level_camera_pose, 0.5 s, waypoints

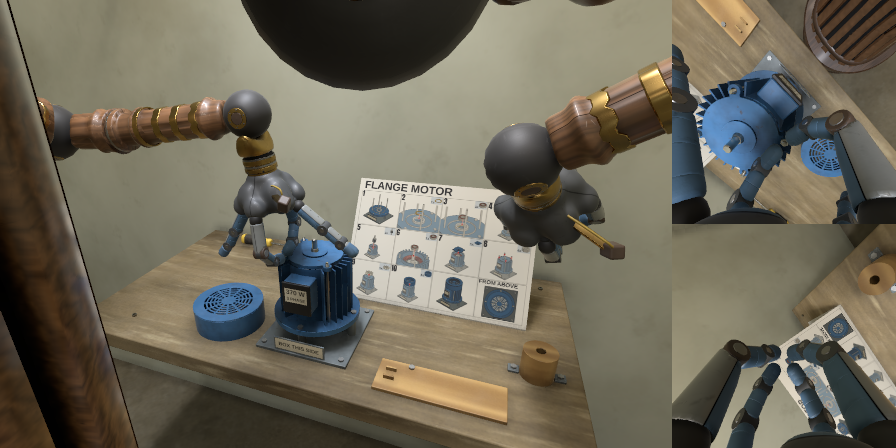R 358 280 628, 53 57 62, -84 27 47, 19, tips 0 -19 179, 19 0 178, 0 19 178, -20 0 178. L -110 378 722, 16 99 -1, -35 5 -93, 14, tips 0 17 162, 146 0 158, 0 -17 163, -143 0 160. Base. Camera 569, -1 39 92, 100 2 0
R589570407553557562416527547019t500500500i500500500m500500500r500500500 L473594430516599499465505407014t500500500i500500500m500500500r500500500 B500500500

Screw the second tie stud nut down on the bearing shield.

R589570407554557562416527547019 L473594430516599499464505407003t500494501i499500500m500506500r497500497
